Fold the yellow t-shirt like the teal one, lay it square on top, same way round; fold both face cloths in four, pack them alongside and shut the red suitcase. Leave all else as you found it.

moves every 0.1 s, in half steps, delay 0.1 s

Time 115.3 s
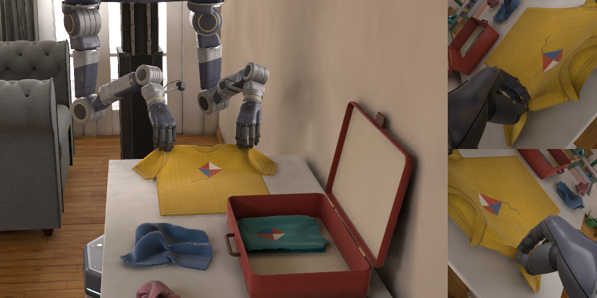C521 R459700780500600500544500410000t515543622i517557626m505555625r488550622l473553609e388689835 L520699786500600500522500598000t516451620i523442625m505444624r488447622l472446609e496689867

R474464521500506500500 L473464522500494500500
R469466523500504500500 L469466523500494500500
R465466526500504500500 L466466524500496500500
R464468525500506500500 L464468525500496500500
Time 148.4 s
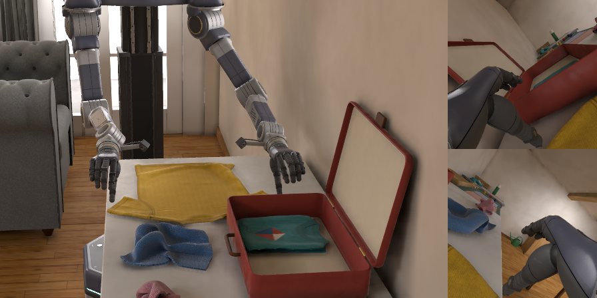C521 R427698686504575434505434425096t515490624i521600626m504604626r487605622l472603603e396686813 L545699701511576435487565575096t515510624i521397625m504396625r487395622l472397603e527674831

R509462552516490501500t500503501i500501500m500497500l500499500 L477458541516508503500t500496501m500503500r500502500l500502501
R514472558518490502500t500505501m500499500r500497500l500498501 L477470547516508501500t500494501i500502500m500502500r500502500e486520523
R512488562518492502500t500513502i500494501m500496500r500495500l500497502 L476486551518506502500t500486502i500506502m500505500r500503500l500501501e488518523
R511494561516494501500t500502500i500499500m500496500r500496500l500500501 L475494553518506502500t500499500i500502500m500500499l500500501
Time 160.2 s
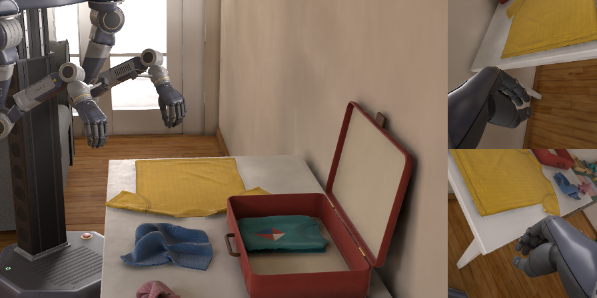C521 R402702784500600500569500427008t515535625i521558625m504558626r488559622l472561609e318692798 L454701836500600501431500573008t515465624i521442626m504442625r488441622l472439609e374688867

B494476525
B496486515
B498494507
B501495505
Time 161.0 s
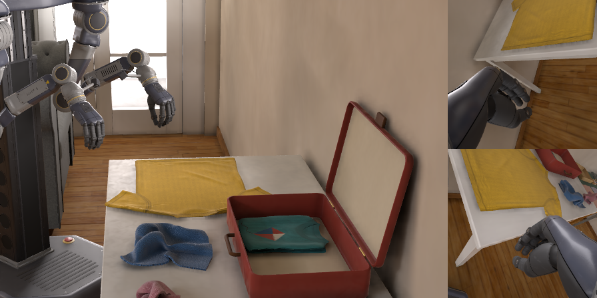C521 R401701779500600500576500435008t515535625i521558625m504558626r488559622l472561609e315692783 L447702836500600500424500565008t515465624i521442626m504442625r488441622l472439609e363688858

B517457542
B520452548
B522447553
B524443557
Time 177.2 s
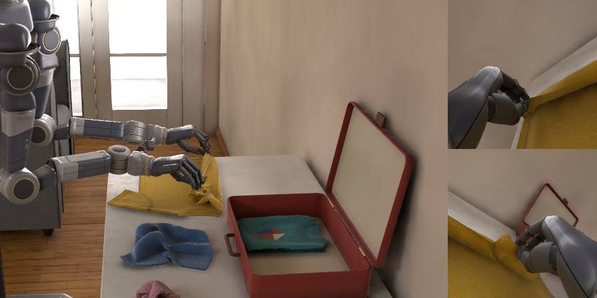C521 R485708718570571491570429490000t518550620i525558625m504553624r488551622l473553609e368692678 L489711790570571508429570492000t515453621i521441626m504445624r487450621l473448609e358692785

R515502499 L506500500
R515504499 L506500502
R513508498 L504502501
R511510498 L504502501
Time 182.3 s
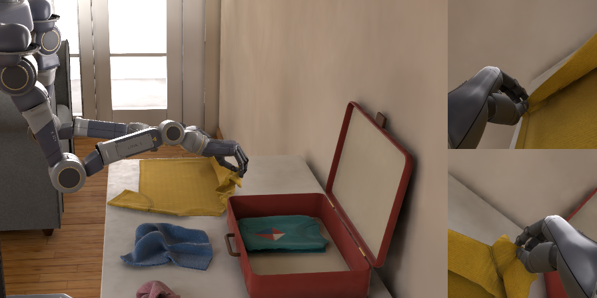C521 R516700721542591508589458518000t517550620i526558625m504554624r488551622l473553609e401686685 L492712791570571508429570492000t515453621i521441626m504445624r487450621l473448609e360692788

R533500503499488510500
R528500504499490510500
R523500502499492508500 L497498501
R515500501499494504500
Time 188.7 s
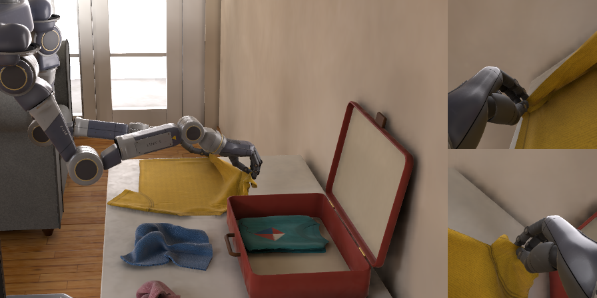C521 R522701722537593510590462523000t517550620i526557625m504554624r488551622l473553609e408682685 L492712791570571508429570492000t515453621i521441626m504445624r487450621l473448609e360692788

R472510496505512487500
R470510496505512487500
R468508495503512484500
R468506495501512484500
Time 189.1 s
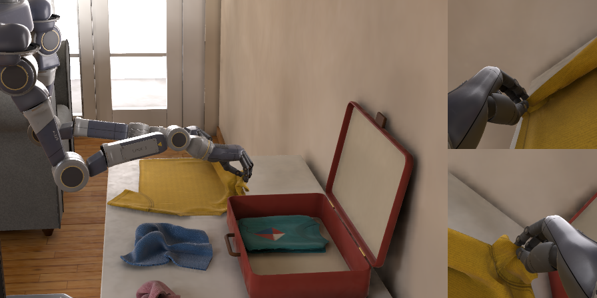C521 R516703721547588508587452514000t517550620i526558625m504554624r488551622l473553609e397687685 L492712791570571508429570492000t515453621i520441626m504445624r487450621l473448609e360692788

R466506494502510488500
R468506495501508490500
R468506495501508490500
R467504497501508490500
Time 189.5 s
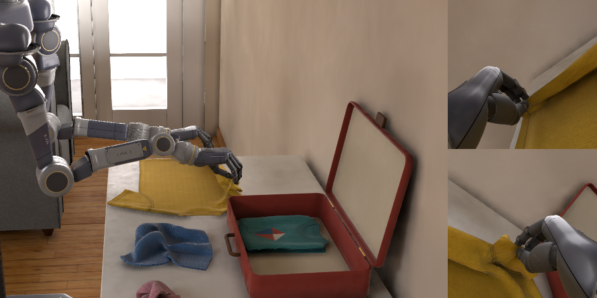C521 R509705720555583506583444508000t517550620i526558625m504554624r488551622l473553609e388690685 L492712791570571508429570492000t515453621i520441626m504445624r487450621l473448609e360692788

R467504497500508489500
R467504497500508489500
R470504494501508492500
R474502495500508494500
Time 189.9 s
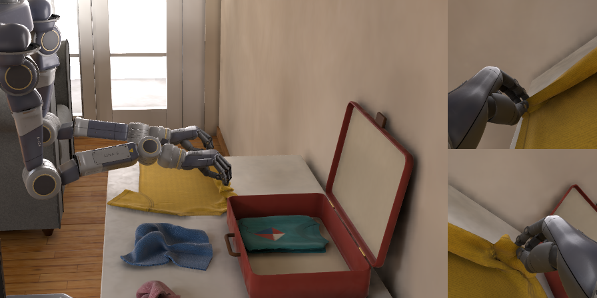C521 R503705719561579503579439503000t517550620i526558625m504554624r488551622l473553609e381692684 L492712791570571508429570492000t515453621i520441626m504445624r487450621l473448609e360692788

R480500497500506494500
R486500497
R492500499501502498500
hold
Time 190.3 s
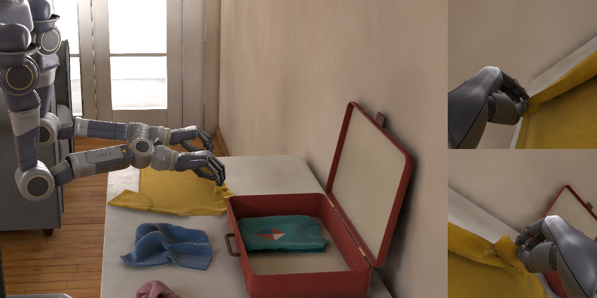C521 R500705718564577501577436501000t517550620i526558625m504554624r488551622l473553609e377692683 L492712791570571508429570492000t515453621i520441626m504445624r487450621l473448609e360692788

hold
hold
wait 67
R496500499501500498500
R492502499
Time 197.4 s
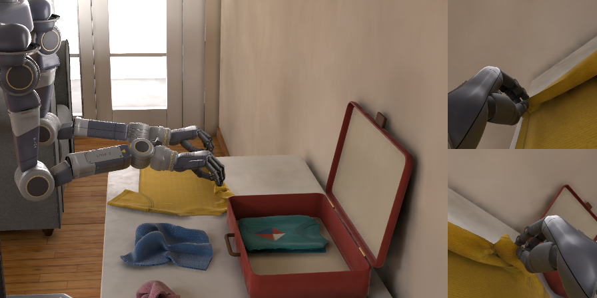C521 R500706718564576501576436500000t517550620i526558625m504554624r488551622l473553609e376692683 L492712791570571508429570492000t515453621i520441626m504445624r487450621l473448609e360692788

R488504498501502498500
R485506499499504496500
R484508499500504494500
R481510500500504494500
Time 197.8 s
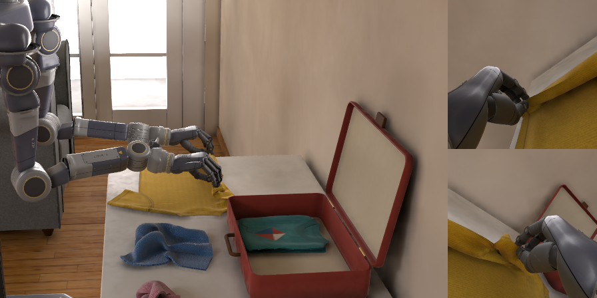C521 R497707718567575499575433498000t517550620i526558625m504554624r488551622l473553609e374692682 L492712791570571508429570492000t515453621i520441626m504445624r487450621l473448609e360692788

R479510499499504496500
R480510497499504496500
R482508498500504494500
R484508499499504496500
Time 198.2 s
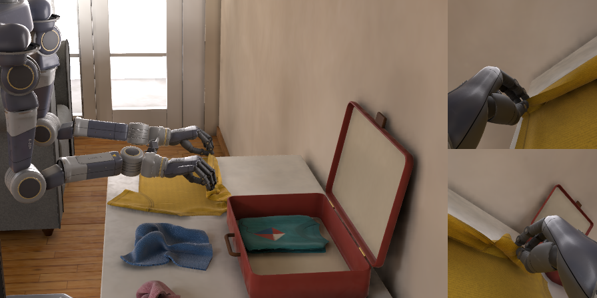C521 R493709718569572497572430496000t517550620i526558625m504554624r488551622l473553609e371692680 L492712791570571508429570492000t515453621i520441626m504445624r487450621l473448609e360692788

R487506500
R492502499501502498500
hold
hold
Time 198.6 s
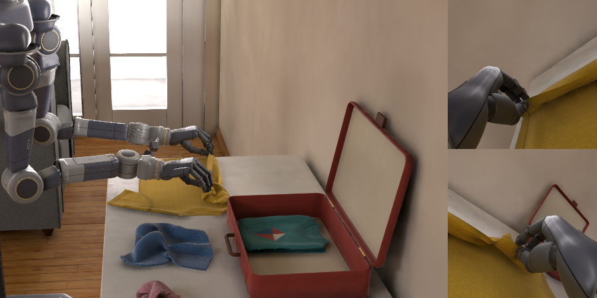C521 R491710718570571496571430495000t517551620i526558625m504554624r488551622l473553609e370692679 L492712791570571508429570492000t515453621i520441626m504445624r487450621l473448609e360692788

hold
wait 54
R492498499499500502500
R487498500501500504500
R486498497502500507500
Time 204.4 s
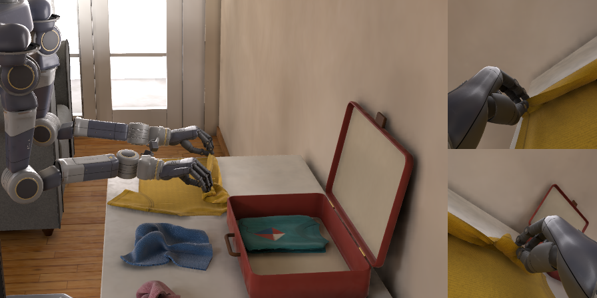C521 R491710718569572496572430495000t517551620i526558625m504554624r488551622l473553609e369692679 L492712791570571508429570492000t515453621i520441626m504445624r487450621l473448609e360692788

R488500498501500509500t502522487
R490498499501500509500t501514493i495484494m501495498r500502500l499502500
R494498500499500508500t499497501i496493498m501502500r500507500l500506500
R496496499500500506500t498484504i497501500m500506501r500510500l499509500
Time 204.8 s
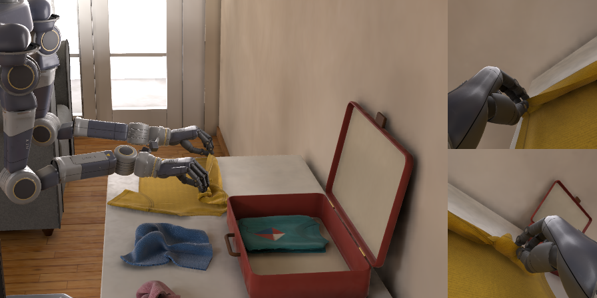C521 R488710717565576497576435495000t517550620i525558626m504554624r488552622l472554609e368692678 L492712791570571508429570492000t515453621i520441626m504445624r487450621l473448609e360692788

R496496499500500506500t498483505i497501500m500506501r500507500l500506500
R496496499500500506500t499478504i497506499m500509500r500507500l500507500
R498496499502500507500t499490501i498504500m500504500r500503500
R496496499502500507500t500493500i499507500m500506500r500506500l500507500
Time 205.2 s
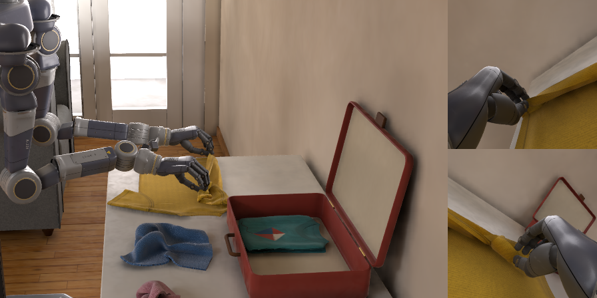C521 R488710717561579497579439495016t515531625i521561625m504562625r488561622l472563609e369692679 L492712791570571508429570492000t515453621i520441626m504445624r487450621l473448609e360692788

R494496498499500508500t500499500i500504500m500502500
R491494497499500510500t500497500i501506500m500505500r500506500l500506500
R484492497500498513500
R477490498502496513500t500495500i500505500m500505500r500505500l500505500
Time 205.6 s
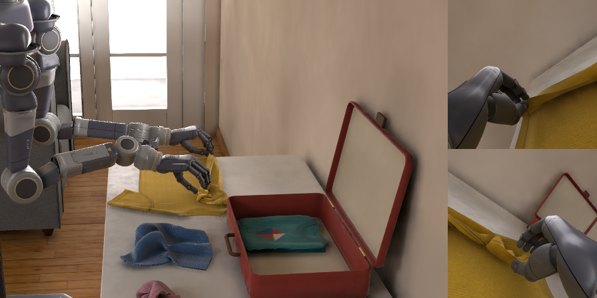C521 R486709717555584497583445495025t515527625i521567625m504567625r488567622l472570609e369692679 L492712791570571508429570492000t515453621i520441626m504445624r487450621l473448609e360692788

R473490499501498515500t500497500i500503500l500503500
R472488496501498515500t500494500i500505500m500505500r500505500l500505500
R475484498501496515500t500497500i500503500m500503500r500503500l500503500
R482482498500496517500t500495500i500504500m500505500r500505500l500504500
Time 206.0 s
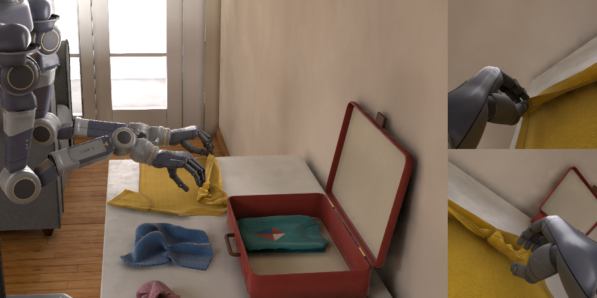C521 R480707717545589499589455496035t515522624i521572625m504572625r488573622l472575609e368692678 L492712791570571508429570492000t515453621i520441626m504445624r487450621l473448609e360692788

R488478498499496521500m500503500l500503500
R492474497498496523500t500496500i500504500m500504500r500504500l500504500
R494470498500496523500t500497500
R496470499501496522500t500497500i500503500m500503500r500503500l500503500
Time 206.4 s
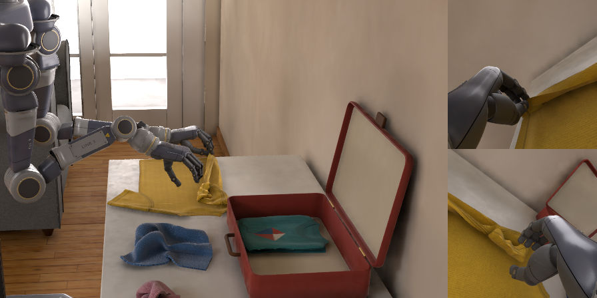C521 R477702716530595500595470499044t514518624i521576625m504577625r488577622l472579609e374692682 L492712791570571508429570492000t515453621i520441626m504445624r487450621l473448609e360692788

R496472499500496517500t501497500i500502500
R498478499500496513500m500502500
R498482499499498508500
R498490499
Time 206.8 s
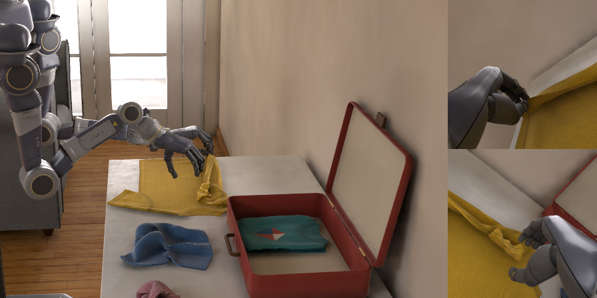C521 R477697716519598501598481502049t515515624i521579625m504579625r487579622l472581609e381691685 L492712791570571508429570492000t515453621i520441626m504445624r487450621l473448609e360692788

R498496499499500502500
hold
hold
hold
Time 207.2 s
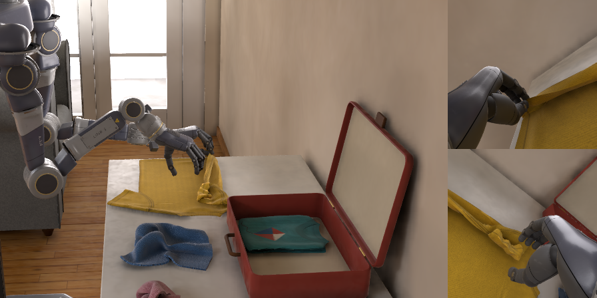C521 R476697716517599500598483502050t515514624i521579625m504580625r487580622l472581609e382691685 L492712791570571508429570492000t515453621i520441626m504445624r487450621l473448609e360692788

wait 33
R506500502501500504500t500499500i500501500m500501500r500501500l501502500
R516500503501500509500t500497500i500503500m500503500r500503500l501504500
R526498505499500515500
R531500509499500521500t500496500i500504500m500503500r500504500l500503500
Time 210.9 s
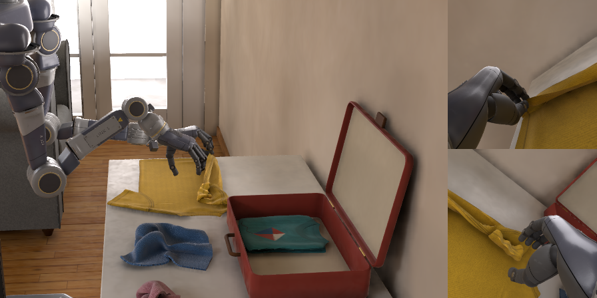C521 R478697717514599501599486502052t515514624i521580625m504581625r487581622l473583609e385691687 L492712791570571508429570492000t515453621i520441626m504445624r487450621l473448609e360692788

R537500511500500525500t500496500i500504500m500503500r500504500l500503500
R537500511499500527500m500503500
R533500507498500529500t500496500i500504500m500504500r500504500l500503500
R528502505498500529500t500496500m500504500l500503499
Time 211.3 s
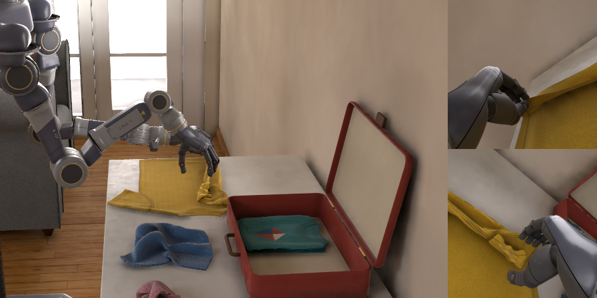C521 R486697719492600500600508502061t515509624i521585625m504585625r487585622l473588609e404683694 L492712791570571508429570492000t515453621i520441626m504445624r487450621l473448609e360692788

R518504504500500525500t500496500i500504500m500504500r500504500l500503499
R509508503500500519500
R506520500500500511500
R503532499
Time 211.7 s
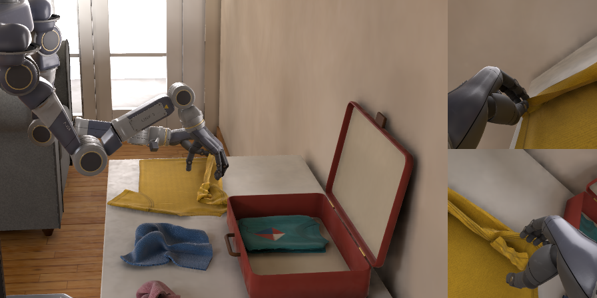C521 R490699720475597499597525502069t515505625i521589625m504589625r487589622l472591608e412678697 L492712791570571508429570492000t515453621i520441626m504445624r487450621l473448609e360692788

R498540499
R498542499
R500534500
R498524499
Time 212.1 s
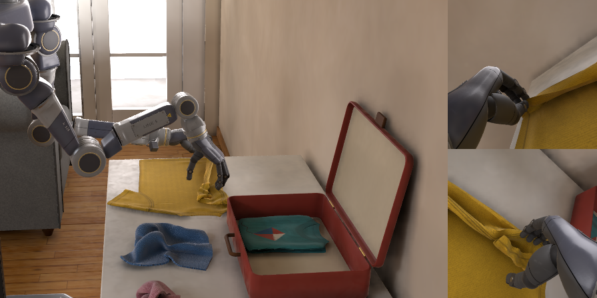C521 R490707720474597500597526503069t515505625i521589625m504589625r487590622l472591608e410680696 L492712791570571508429570492000t515453621i520441626m504445624r487450621l473448609e360692788

R498512499
hold
hold
hold
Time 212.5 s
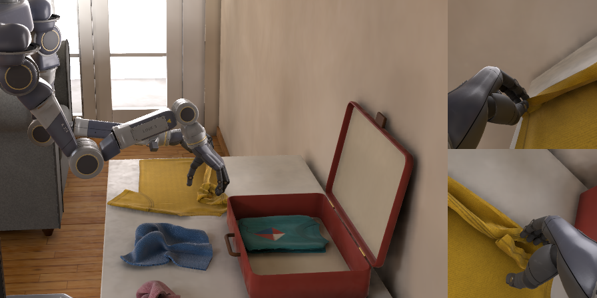C521 R490710720474597500597526502069t515505625i521589625m504589625r487590622l472591608e409681695 L492712791570571508429570492000t515453621i520441626m504445624r487450621l473448609e360692788

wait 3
R494498498
R488500498
R481500500
R475500500
R469500498
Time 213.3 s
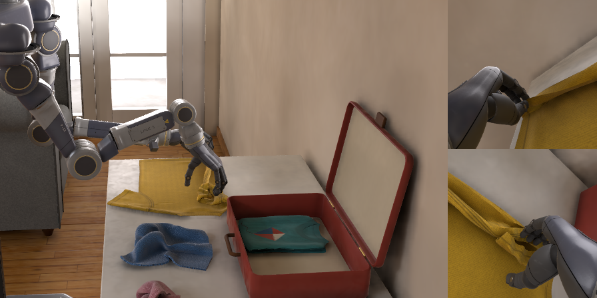C521 R487710720474597500597526503069t515505625i521589625m504589625r487590622l472591608e406682695 L492712791570571508429570492000t515453621i520441626m504445624r487450621l473448609e360692788

R465502498
R466500499
R466500499
R465502498
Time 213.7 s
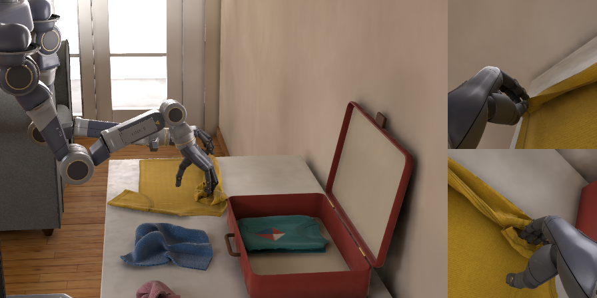C521 R481711720475597500597525502069t515505625i521589625m504589625r487590622l472591608e402685694 L492712791570571508429570492000t515453621i520441626m504445624r487450621l473448609e360692788

R463500498
R461500497
R460500499
R460500499
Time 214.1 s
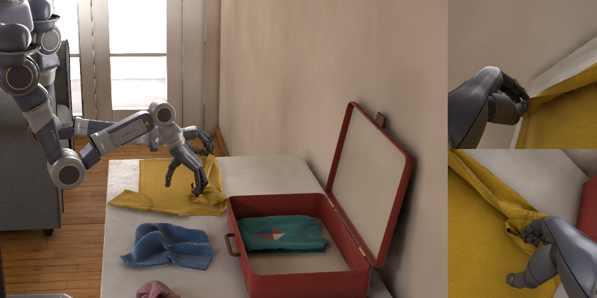C521 R473711719475597500597525502069t515505625i521589625m504589625r487590622l472591608e395687692 L492712791570571508429570492000t515453621i520441626m504445624r487450621l473448609e360692788

R460500499
R460500499
R461500497
R463500498
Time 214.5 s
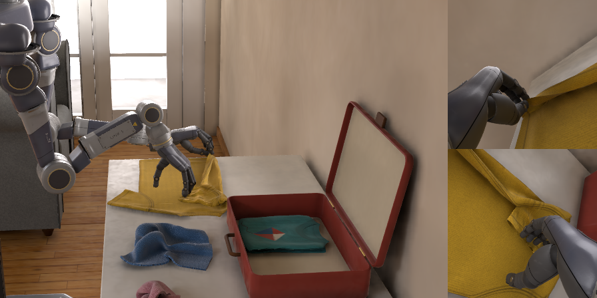C521 R464711719474597500597526502069t515505625i521589625m504589625r487590622l472591608e387690689 L492712791570571508429570492000t515453621i520441626m504445624r487450621l473448609e360692788

R466500499
R472500501
R475500500
R479496499
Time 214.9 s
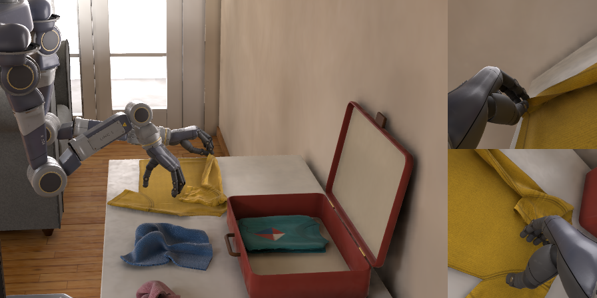C521 R457711719474597500597526502069t515505625i521589625m504589625r487590622l472591608e383691687 L492712791570571508429570492000t515453621i520441626m504445624r487450621l473448609e360692788

R483492500
R487484502
R487476502
R489468502
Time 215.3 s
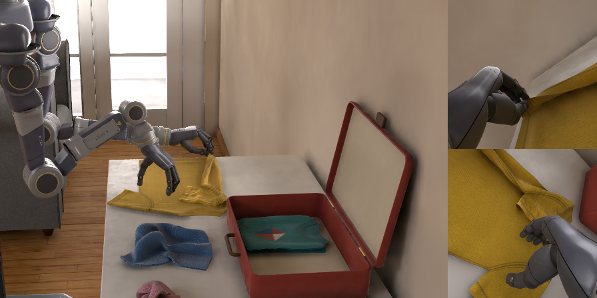C521 R453709719474597500597526502069t515505625i521589625m504589625r487590622l472591608e382691686 L492712791570571508429570492000t515453621i520441626m504445624r487450621l473448609e360692788

R489462502
R491462501
R496466501
R497472501
